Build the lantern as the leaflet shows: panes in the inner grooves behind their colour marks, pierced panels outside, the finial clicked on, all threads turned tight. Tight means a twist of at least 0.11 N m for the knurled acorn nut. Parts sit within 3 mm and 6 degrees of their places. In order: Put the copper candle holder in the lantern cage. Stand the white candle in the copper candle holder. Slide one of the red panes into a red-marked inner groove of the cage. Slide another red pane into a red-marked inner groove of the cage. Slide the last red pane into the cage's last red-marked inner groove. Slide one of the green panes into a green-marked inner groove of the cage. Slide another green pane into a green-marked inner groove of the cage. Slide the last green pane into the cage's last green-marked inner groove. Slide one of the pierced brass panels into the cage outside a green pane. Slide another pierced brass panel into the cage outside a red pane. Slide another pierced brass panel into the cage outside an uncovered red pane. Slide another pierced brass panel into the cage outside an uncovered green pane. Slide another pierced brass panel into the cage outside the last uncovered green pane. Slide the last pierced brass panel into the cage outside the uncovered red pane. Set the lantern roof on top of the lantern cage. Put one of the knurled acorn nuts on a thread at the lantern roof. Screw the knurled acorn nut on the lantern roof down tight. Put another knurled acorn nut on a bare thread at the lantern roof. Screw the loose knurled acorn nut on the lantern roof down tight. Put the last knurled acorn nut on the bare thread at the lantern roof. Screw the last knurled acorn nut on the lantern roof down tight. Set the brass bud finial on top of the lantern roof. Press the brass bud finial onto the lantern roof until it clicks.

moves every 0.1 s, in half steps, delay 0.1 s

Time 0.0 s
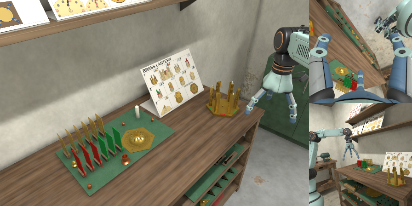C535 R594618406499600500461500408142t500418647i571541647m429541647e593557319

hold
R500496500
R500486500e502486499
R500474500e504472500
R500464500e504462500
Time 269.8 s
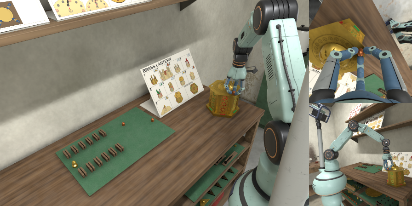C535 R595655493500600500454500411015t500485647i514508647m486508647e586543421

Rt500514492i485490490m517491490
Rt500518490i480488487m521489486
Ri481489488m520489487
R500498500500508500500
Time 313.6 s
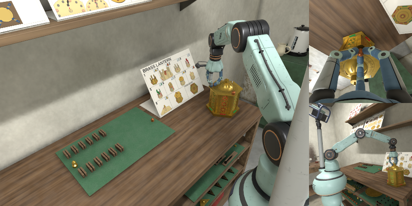C535 R571655516500600500563500578011t500486646i512507646m488506646e576562434

R500498500502616499500i478491486m519486486
R500498500502614499500
R500498500500614500500
R500498500500614500500
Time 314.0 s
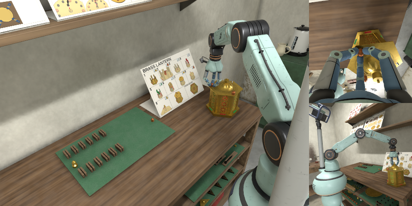C535 R571655516500600500600500503011t500487646i512507646m488506646e576562434

R500498500502616499500
R500498500502614499500
R500498500500614500500
R500498500500600500500t500511495i485494492m513490492
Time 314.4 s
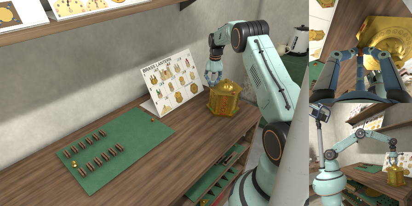C535 R571655516500600500566500425011t500487646i512507646m488506646e576562434

R500498500502556499500t500503499i496498498m503498498
R500498500500504500500t500498500i501501500m499501500
R500498500500444500500t500496500i503502500m497501500
R502500499500402500500t500496500i503502500m497502500
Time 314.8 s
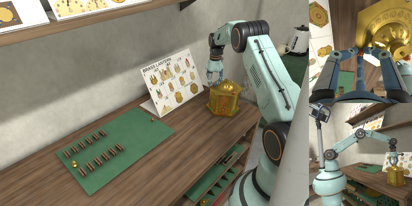C535 R571655516500600500544500410016t500485647i514509647m486507647e576562434

R499500498500388500500t500497500
R500500500500388500500m498502500
R500500500499386498500t500499500i501500500
R500500500499384498500t500499500i501500500
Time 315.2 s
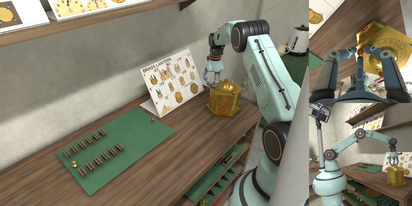C535 R571654516500600500596500473022t500481647i516510647m483509647e576562434

R500500500498384501500
R500500500498386501500
R500500500500386500500
R500500500500386500500
